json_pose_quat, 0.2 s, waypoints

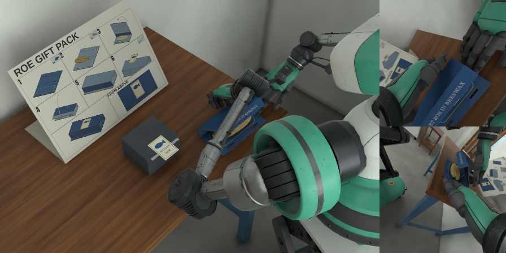R 487 -71 790, -2 16 -99, -27 95 16, 31, tips 55 104 74, 27 143 96, 6 156 99, -18 145 97, -40 123 85. L 466 103 845, -10 11 -99, -100 -3 9, 0, tips 64 -96 80, 23 -79 103, 5 -84 111, -14 -78 106, -32 -69 91. Base. Camera -379 596 1953, 59 -25 -77, -40 -92 -1
{"right": {"position": [0.487, -0.071, 0.790], "rotation": [0.002, -0.135, 0.988, 0.079], "gripper": 0.031, "thumb": [0.055, 0.104, 0.074], "index": [0.027, 0.143, 0.096], "middle": [0.006, 0.156, 0.099], "ring": [-0.018, 0.145, 0.097], "little": [-0.040, 0.123, 0.085]}, "left": {"position": [0.466, 0.103, 0.845], "rotation": [0.007, -0.712, 0.698, 0.075], "gripper": 0.000, "thumb": [0.064, -0.096, 0.080], "index": [0.023, -0.079, 0.103], "middle": [0.005, -0.084, 0.111], "ring": [-0.014, -0.078, 0.106], "little": [-0.032, -0.069, 0.091]}, "base": [0.000, 0.000, 0.000]}

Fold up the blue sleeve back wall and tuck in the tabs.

{"right": {"position": [0.487, -0.075, 0.775], "rotation": [-0.002, -0.129, 0.991, 0.034], "gripper": 0.016, "index": [0.027, 0.142, 0.098], "middle": [0.000, 0.125, 0.124], "ring": [-0.017, 0.145, 0.097]}, "left": {"position": [0.463, 0.099, 0.842], "rotation": [0.003, -0.708, 0.703, 0.068], "thumb": [0.065, -0.095, 0.080], "index": [0.024, -0.073, 0.102], "little": [-0.032, -0.068, 0.092]}}
